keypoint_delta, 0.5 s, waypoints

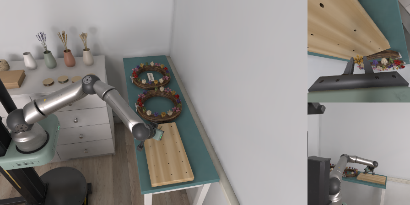R 42 853 720, 36 71 61, -87 0 50, 26. Base. Camera 928, 2 67 74, 100 -2 0

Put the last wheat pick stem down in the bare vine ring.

R491420543505492504508511485 B500500500
